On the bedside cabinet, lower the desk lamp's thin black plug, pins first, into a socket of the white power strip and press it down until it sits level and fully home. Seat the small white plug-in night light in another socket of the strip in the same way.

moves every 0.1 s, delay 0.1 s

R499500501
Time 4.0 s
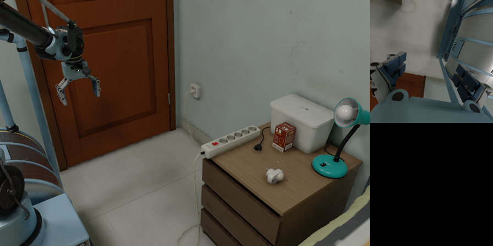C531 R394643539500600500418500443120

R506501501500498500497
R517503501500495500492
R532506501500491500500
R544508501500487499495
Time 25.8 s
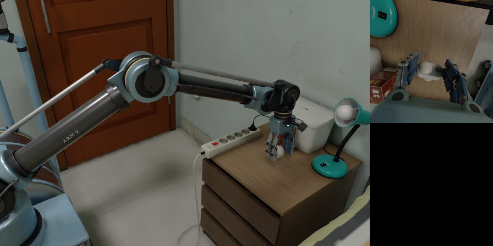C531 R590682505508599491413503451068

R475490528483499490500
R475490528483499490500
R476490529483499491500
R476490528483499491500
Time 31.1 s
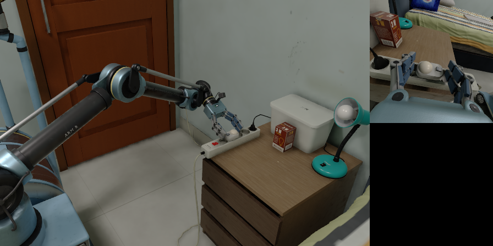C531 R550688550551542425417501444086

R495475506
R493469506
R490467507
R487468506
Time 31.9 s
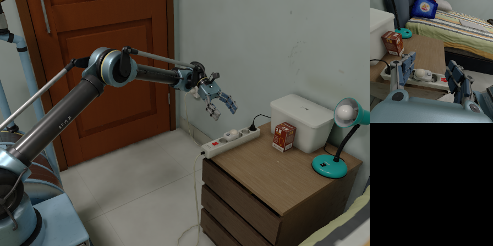C531 R542665554551542425417501444085

R496492502
hold
R500500500
hold
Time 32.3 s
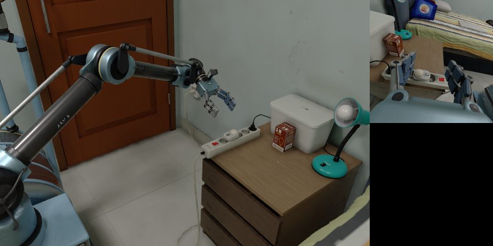C531 R540662554551542425417501444085

hold
hold
hold
hold
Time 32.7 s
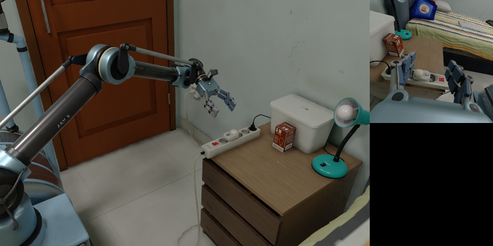C531 R540663554551542425417501444086

hold
hold
hold
hold
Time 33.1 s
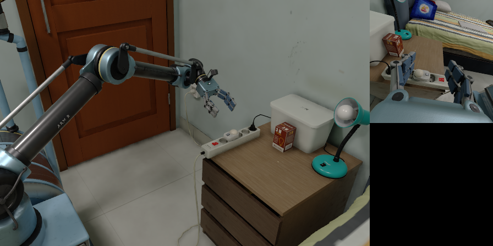C531 R540663554551542425417501444086

done
